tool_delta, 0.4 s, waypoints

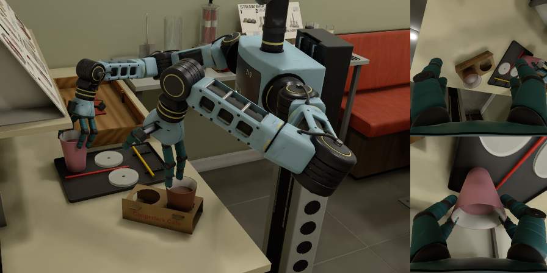R -374 664 1202, -22 93 -30, 81 0 -59, 67, tips 19 -41 131, 19 42 131, -19 44 131, -19 -44 131. L -89 497 826, -28 94 20, -76 -35 55, 112, tips 19 65 131, 19 -66 132, -19 -66 131, -19 66 131. Base. Camera 769, 2 47 88, 100 -5 0

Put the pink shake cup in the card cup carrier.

R499503483500500500482t500513499i500482498m500480499r500520499 L500500500i500500500m500500501r500500501 B500500500
